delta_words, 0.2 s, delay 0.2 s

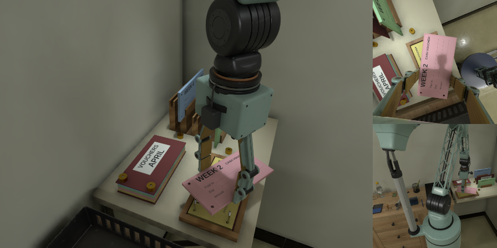R 85 424 399, 0 100 0, 61 0 -79, 104. Camera 510, 0 57 83, 100 -1 0

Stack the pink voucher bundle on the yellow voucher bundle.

R right 1 down 1 away 3 ccw 27 close 6
